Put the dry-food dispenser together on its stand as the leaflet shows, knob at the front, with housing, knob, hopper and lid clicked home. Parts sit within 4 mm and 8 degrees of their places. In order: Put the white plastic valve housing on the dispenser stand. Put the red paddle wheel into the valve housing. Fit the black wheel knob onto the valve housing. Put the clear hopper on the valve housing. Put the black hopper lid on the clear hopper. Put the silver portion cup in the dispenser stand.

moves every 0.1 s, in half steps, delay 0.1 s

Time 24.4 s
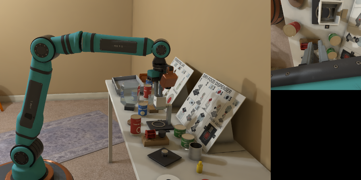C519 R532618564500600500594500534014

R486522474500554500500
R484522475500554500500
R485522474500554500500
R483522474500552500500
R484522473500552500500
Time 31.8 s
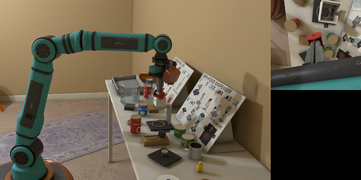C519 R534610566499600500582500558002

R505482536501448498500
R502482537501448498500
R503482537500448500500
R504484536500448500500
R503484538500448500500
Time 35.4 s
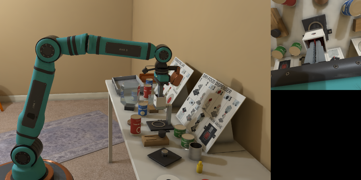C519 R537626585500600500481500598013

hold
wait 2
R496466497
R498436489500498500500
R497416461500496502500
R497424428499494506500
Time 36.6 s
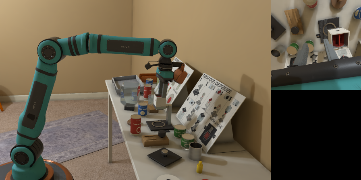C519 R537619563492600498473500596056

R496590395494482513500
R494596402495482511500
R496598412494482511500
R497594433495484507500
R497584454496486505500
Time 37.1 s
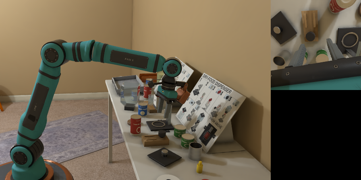C519 R537638544485599494462499592056

R497564477
R496544489
R497526497
R498512499500500500500
R498502499
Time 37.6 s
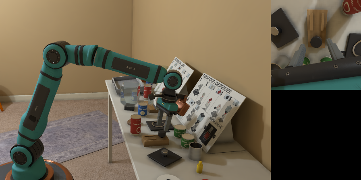C519 R537648541484598493458500591056

hold
hold
hold
R497514501500498500500
R497532501500496500500
R497548501500494500500
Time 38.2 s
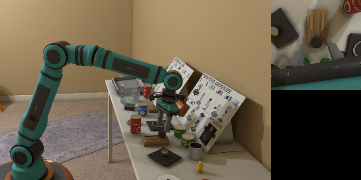C519 R537649541484598493458500591056

R497552501
R497536501
R496520503
hold
R497498501500498500460
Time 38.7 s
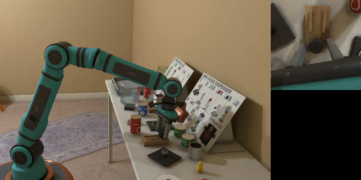C519 R537657541484598492456500590056

R497496501500498500460
R498496499500500500460
R497496501501500498465
hold
hold
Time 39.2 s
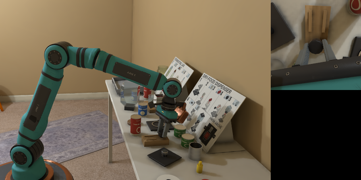C519 R537657541484598492455500589034

R497496501500500500500
hold
hold
R498462499
R497424501502500496500
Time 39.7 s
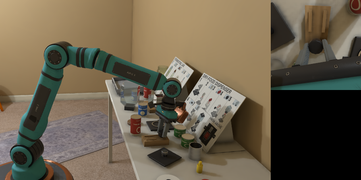C519 R537657541484598492455500590034

R496390509507500486500
R489382517513502473500
R484400528516502463500
R479424532520504456500
R477454538522504455500
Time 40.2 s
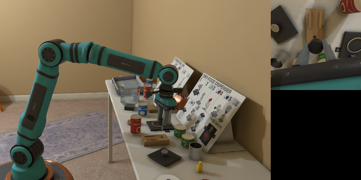C519 R535637544500600500456500590034

R476472540523504453500
R476486542523502451500
R473492543523502451500
R473498543523502451500
R471504544523500451500
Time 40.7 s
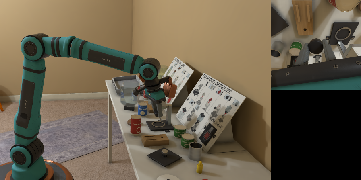C519 R532634551528595513458500591034

R469508543523500451500
R468508545523500451500
R465508546523502451500
R464506547522502453500
R462504548520504452500
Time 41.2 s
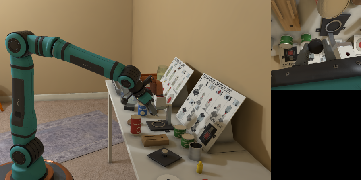C519 R526636560556578527458500591034

R459500551520506452500
R454494552520508452500
R452486553520510452500
R451480551517512455500
R455476550516514457500
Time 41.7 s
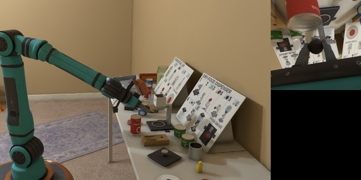C519 R518635570579552533462500592034

R460474544516516461500
R469472542514518463500
R479474535511520468500
R491476528508520471500
R508482521505520476500
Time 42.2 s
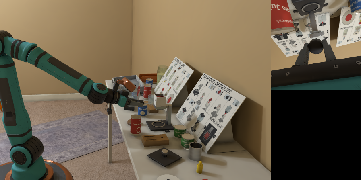C519 R512631579592527527472500596034

R521486514505516483500
R529492509503512488500
R525496506
R518498504
hold
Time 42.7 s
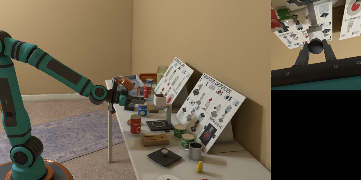C519 R517629581597518519481500598034

hold
hold
R498496500
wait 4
R498496498
hold
hold
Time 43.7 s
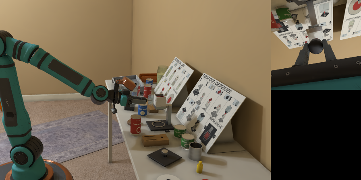C519 R517629581597518519481500598034

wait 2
R508500501
R517500505
R531500508
R539498509
R545498509
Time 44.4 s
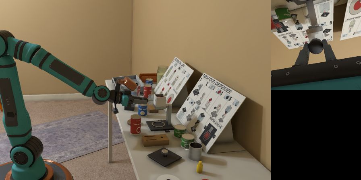C519 R520629582597518518481500598034

R547498509
R541498508
R531498506
R518496503
R510496502
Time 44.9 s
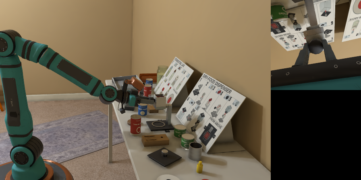C519 R528629583597518518481500598034

hold
hold
R502498500
R496498499
R494498499
R492496499
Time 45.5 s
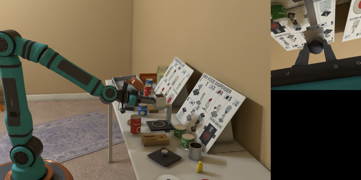C519 R528629583597518518481500598034

R490496498
R488496498
hold
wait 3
R496498501
R500498500500500500516
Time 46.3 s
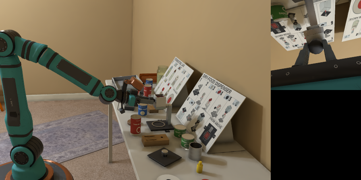C519 R527629583597518519481500598034

hold
R502496500
hold
hold
hold
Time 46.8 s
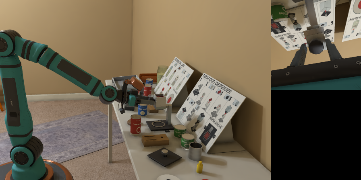C519 R528629583597518519481500598050

hold
R466498496500498502500
R436498492499494504500
R420498493498490510500
R423498497496486518500
R444500504495486523500
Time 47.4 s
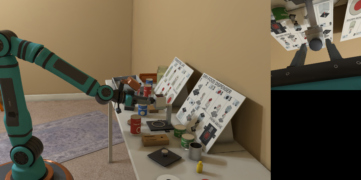C519 R518629582595522522477500597050

R457502508494486527540
R468500510491486529540
R475500514489488530540
R480496517489488530536
R483496520490490532500
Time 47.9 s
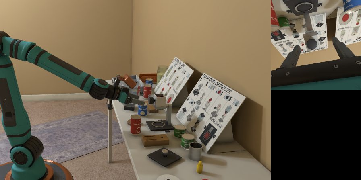C519 R512630585587540529468500595109

R485494525489492534500
R487494530487494536500
R489492536486496538500
R488488544485500541500
R486482554484504543500
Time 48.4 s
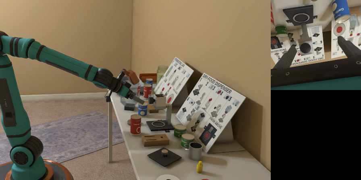C519 R510629591573562529464499593110

R483476566483510545500
R481470578485518546500
R480466590486524544500
R478462602488530542500
R476460612490532541500
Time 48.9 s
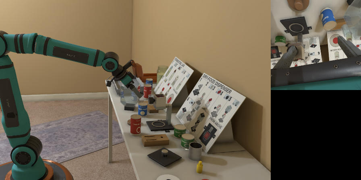C519 R507624604556581516473499596110

R475460620491534541500
R473462627495534544500
R472468629497532544500
R471474627499530544500
R471486616501530544500
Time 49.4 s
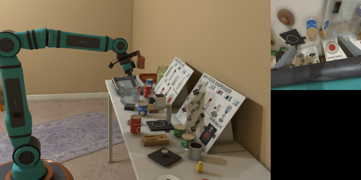C519 R502617628533594502495500600110

R473496601502530546500
R477510576504528544500
R481522553506526542500
R487532529505520530500
R492534513
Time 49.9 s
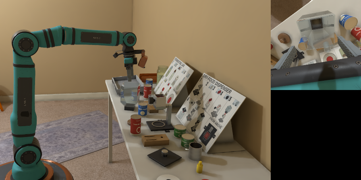C519 R498618645505600499514500599110

R495526505
hold
R498504500
hold
hold
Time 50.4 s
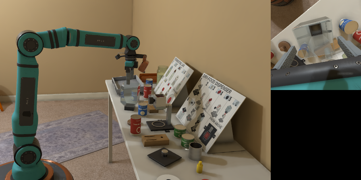C519 R498623646500600500518500598110

hold
R502506498
R503514495500498500500
R503528495
R501536496
R498544498
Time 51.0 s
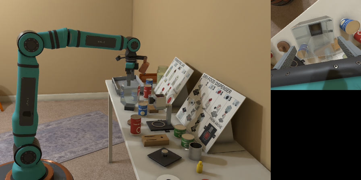C519 R498627645500600500517500599110

R498546498
R498548500
R498546500
R498532500
hold
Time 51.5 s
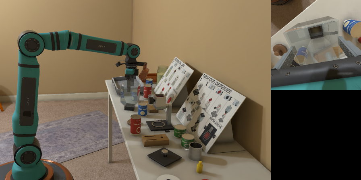C519 R498635645500600500517500599110

hold
R498500498500500500460
R498498498500500500460
R498498500500500500460
R498498500500500500490
